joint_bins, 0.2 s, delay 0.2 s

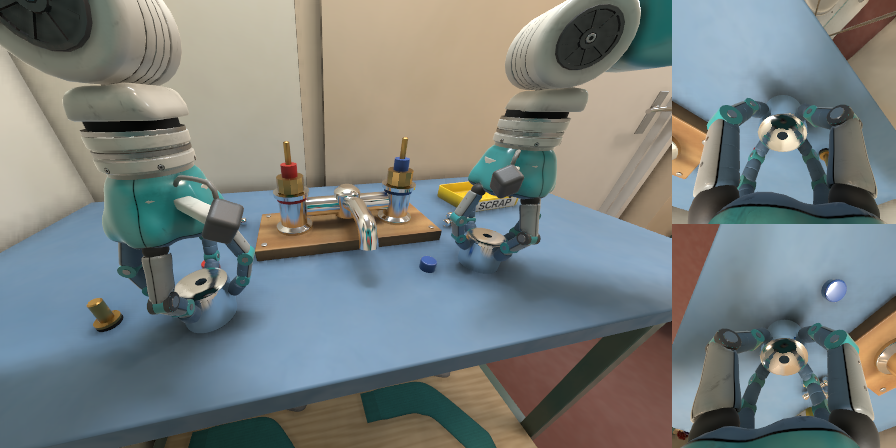R joints 63 69 -70 122 82 -81 72, 379 -275 40, -1 0 -100, 99 -11 -1, 46, tips 0 -29 123, 29 0 123, 0 30 123, -30 0 123. L joints 97 38 -100 114 -89 64 -89, 360 86 40, -1 0 -100, -100 3 1, 46, tips 0 29 123, 31 0 123, 0 -30 123, -29 0 122. Torso joints 446. Base. Camera 166 -18 214, 85 -17 -50, -20 -98 0

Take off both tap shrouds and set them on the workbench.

128 128 128 127 129 128 127 67 128 118 131 142 127 133 128 142 133 114 127 133 128 128 128 128 128 128 128 67 128 138 131 144 128 134 126 113 133 115 128 133 128 128 128 128
